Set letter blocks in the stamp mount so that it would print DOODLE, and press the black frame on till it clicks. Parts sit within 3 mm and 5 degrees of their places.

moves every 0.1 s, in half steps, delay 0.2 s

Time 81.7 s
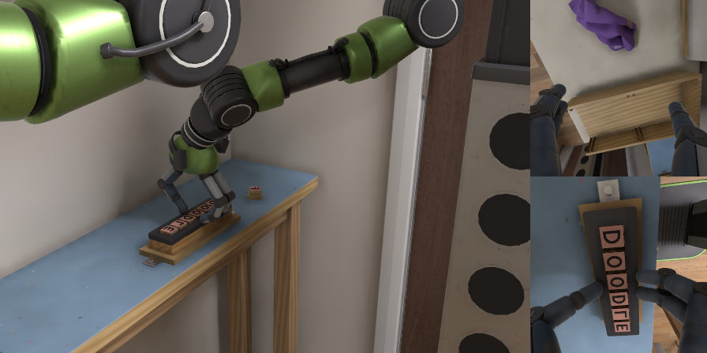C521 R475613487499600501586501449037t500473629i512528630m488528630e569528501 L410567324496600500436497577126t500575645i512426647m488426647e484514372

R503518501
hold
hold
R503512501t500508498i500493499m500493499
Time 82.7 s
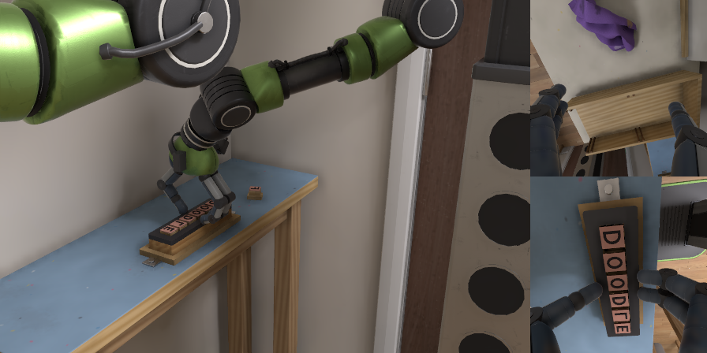C521 R475613487499600501586501449039t500473628i512529630m488529630e569528501 L410567324496600500436497577126t500575645i512426647m488426647e484514372

R504496500t500488511i500506507m500506507
R503492501
R503490501t500498502
R503484501t500502500i500500501m500500501
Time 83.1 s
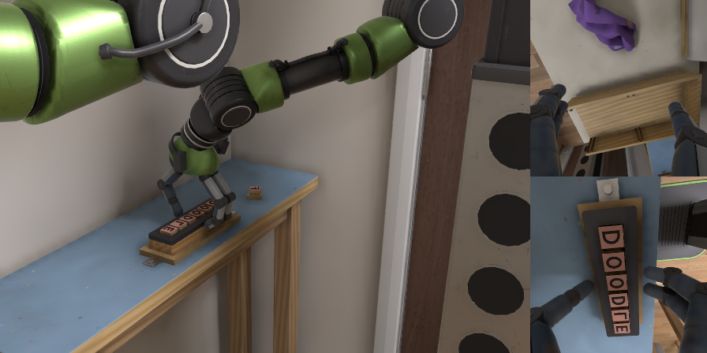C521 R475613487499600501586501449060t500460637i512538638m488538638e569528501 L410567324496600500436497577126t500575645i512426647m488426647e484514372

R503478501t500502499
R501478502
R501480502
R503464501
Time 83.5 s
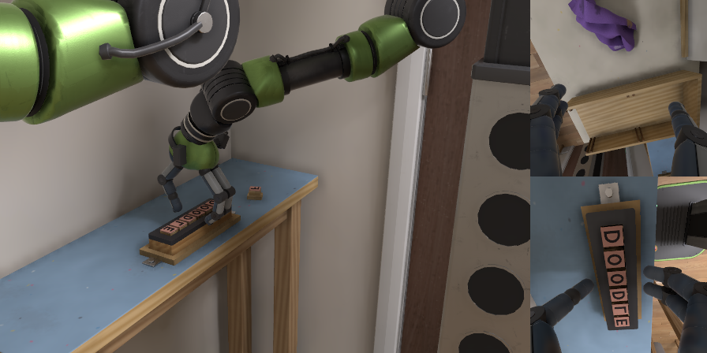C521 R475611487499600501586501449060t500460638i512538639m488538639e570528501 L410567324496600500436497577126t500575645i512426647m488426647e484514372

R504446507495508503500
R509442532482536508500
R516450558465568515500
R523456574456590520500
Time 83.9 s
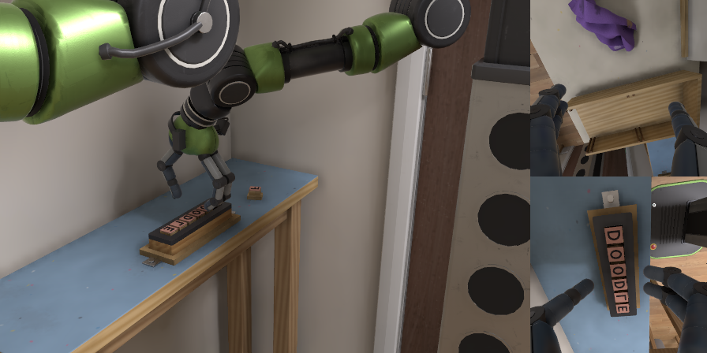C521 R475603488498600499584501446060t500461638i512538639m488538639e572528501 L410567324496600500436497577126t500575645i512426647m488426647e484514372

R528456579455596522500
R537458575457598522500
R548460574456598520500
R559460570458600519500
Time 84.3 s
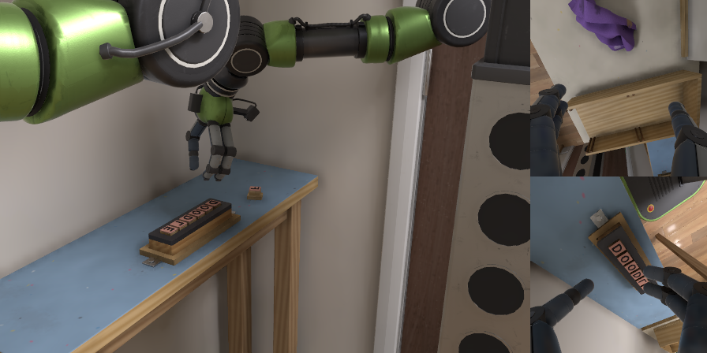C521 R479595501479595478544489411060t500461638i512538639m488538639e582528503 L410567324496600500436497577126t500575645i512426647m488426647e484514372

R568460565460600518500
R577460560461600517500
R584462556462600519500
R590462551462602519500
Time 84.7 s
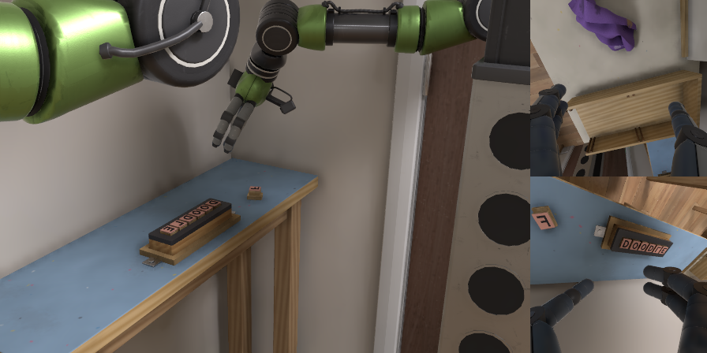C521 R487588512455586474494469405060t500461638i512538639m488538639e596525500 L410567324496600500436497577126t500575645i512426647m488426647e484514372

R594460542461602520500
R595460527459600521500
R595462511458598523500
R596466492455596525500
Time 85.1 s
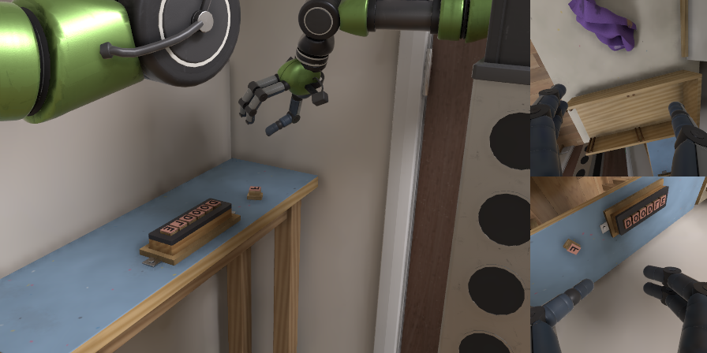C521 R504580522432573494443441443060t500461638i512538639m488538639e612519491 L410567324496600500436497577126t500575645i512426647m488426647e484514372

R595468482453592526500
R584474479457578522500
R567480481466560517500
R542490488478538510500
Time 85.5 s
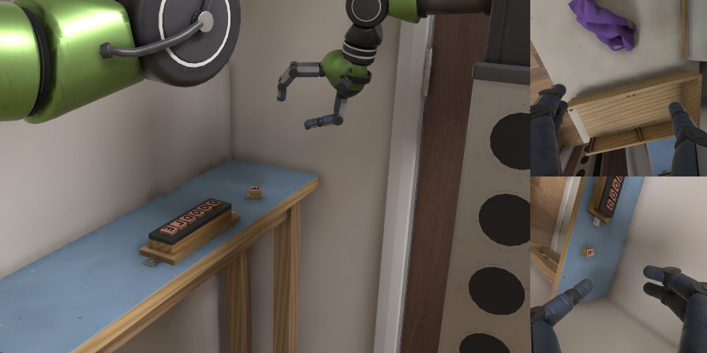C521 R521573521425563518436423500060t500461638i512538639m488538639e628508480 L410567324496600500436497577126t500575645i512426647m488426647e484514372

R522498495489520504500
hold
R503502501498502501500
hold
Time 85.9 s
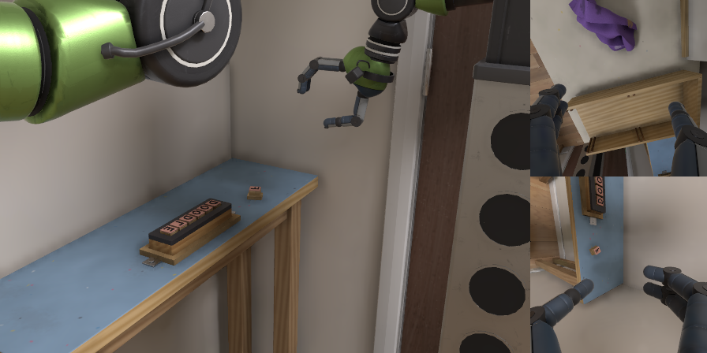C521 R529571519426562527443422525060t500461638i512538639m488538639e636500476 L410567323496600500436497577126t500575645i512426647m488426647e484514372

R501500502
hold
hold
Rt500495503i500505503m500505503
